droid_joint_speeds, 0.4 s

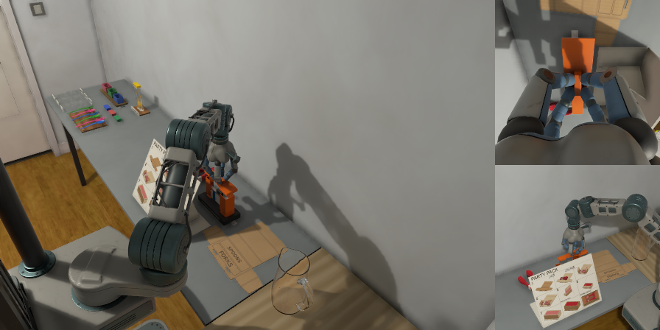R joints 41 -80 46 66 0 68 -96, 566 204 183, -1 0 -100, -71 70 0, 18, tips 0 -18 157, 19 0 157, 0 19 157, -18 0 157. Torso joints 541. Base. Camera -14 -651 1012, 51 62 -60, 79 -62 4

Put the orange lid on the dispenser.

[-0.09, 0.04, 0.19, -0.13, 0.00, -0.06, 0.04, 0.98, 0.000, 0.000, 0.000, 0.000, 0.000, 0.000, 0.003, 0.000, 0.000, 0.000, 0.000, 0.000, -0.005, 0.000, 0.000, 0.000]
